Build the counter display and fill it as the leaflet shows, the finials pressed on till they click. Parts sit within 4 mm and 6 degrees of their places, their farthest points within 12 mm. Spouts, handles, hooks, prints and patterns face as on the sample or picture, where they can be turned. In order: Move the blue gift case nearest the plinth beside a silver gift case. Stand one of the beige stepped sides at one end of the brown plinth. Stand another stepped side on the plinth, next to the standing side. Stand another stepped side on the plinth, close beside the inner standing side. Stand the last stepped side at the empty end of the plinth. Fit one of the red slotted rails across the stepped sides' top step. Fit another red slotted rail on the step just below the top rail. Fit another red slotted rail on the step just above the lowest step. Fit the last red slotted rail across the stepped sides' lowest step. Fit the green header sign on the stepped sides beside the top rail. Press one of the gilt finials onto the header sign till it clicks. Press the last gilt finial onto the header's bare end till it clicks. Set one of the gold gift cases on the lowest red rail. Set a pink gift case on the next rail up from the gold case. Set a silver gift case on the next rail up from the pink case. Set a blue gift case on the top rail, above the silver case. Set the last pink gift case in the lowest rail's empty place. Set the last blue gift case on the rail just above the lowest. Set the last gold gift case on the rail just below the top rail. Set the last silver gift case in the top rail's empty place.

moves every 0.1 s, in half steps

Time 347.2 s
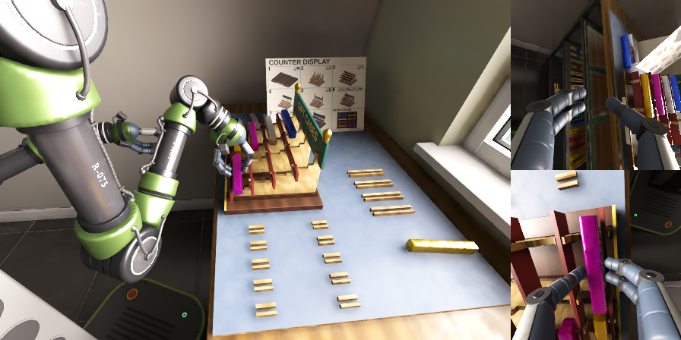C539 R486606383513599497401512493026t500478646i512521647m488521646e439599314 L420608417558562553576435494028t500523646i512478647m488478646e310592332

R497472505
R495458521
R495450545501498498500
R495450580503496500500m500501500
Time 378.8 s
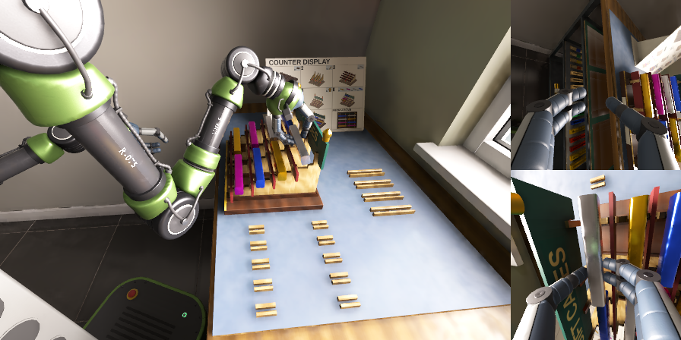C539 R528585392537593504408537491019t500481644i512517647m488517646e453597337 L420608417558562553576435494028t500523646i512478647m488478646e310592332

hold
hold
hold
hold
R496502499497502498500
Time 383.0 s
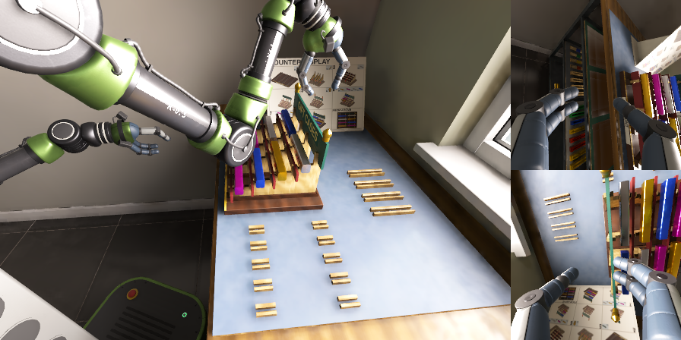C539 R545554409516599499402516494050t500466646i512533647m488532647e484574370 L420608417558562553576435494050t500534646i512467647m488467647e310592331

R598422552502502518500
R598426552502502518500
R594430550503502517500
R585438546502502514500
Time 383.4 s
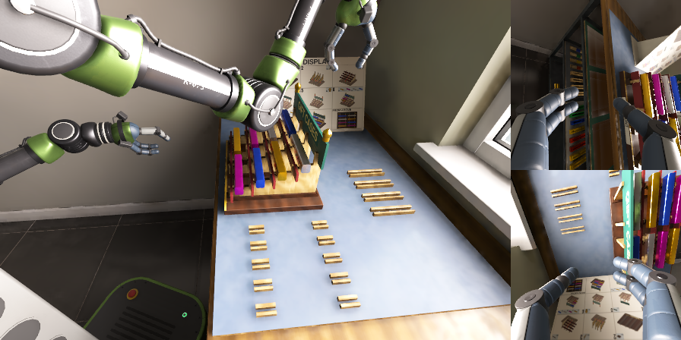C539 R561542418505600499400505495050t500466646i512533647m488532647e499555378 L420608417558562553576435494050t500534646i512467647m488467647e310592331

R571448538502500511500
R552460527501500508500
R533474519
R516484509
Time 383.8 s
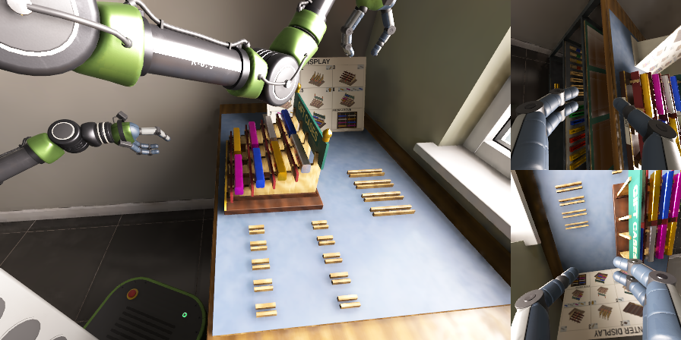C539 R570536423500600499400500495050t500466646i512533647m488532647e506541381 L420608417558562553576435494050t500534646i512467647m488467647e310592331

hold
hold
hold
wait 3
R494498498
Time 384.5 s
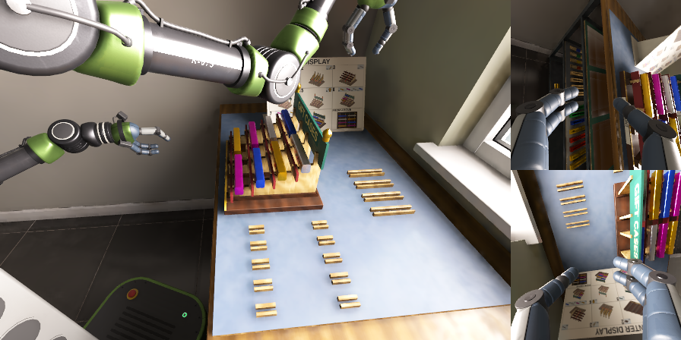C539 R570536423501600500400501495050t500466646i512533647m488532647e506540381 L420608417558562553576435494050t500534646i512467647m488467647e310592331

hold
hold
hold
hold
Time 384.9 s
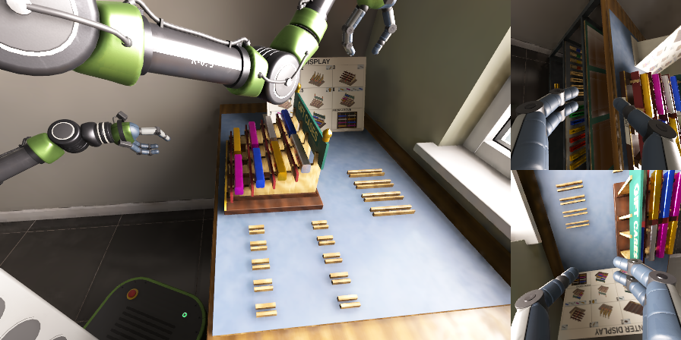C539 R570536423501600500400501495050t500466646i512533647m488532647e506540381 L420608417558562553576435494050t500534646i512467647m488467647e310592331

hold
hold
hold
hold
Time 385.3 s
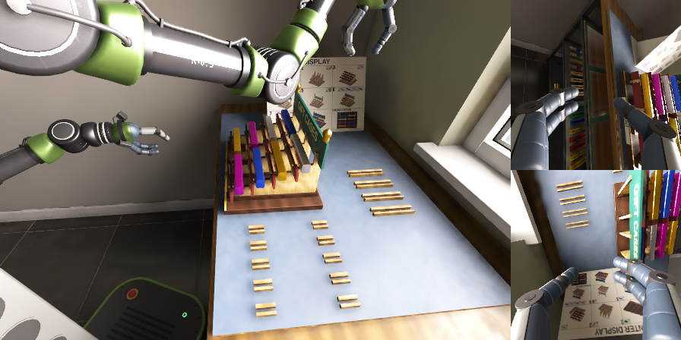C539 R570536423501600500400501495050t500466646i512533647m488532647e506540381 L420608417558562553576435494050t500534646i512467647m488467647e310592331

hold
hold
hold
hold
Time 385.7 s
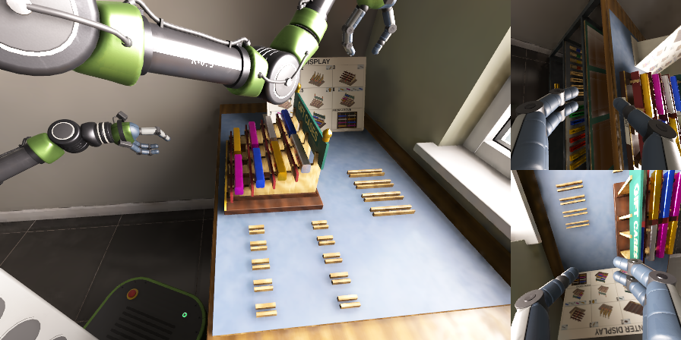C539 R570536423501600500400501495050t500466646i512533647m488532647e506540381 L420608417558562553576435494050t500534646i512467647m488467647e310592331

done
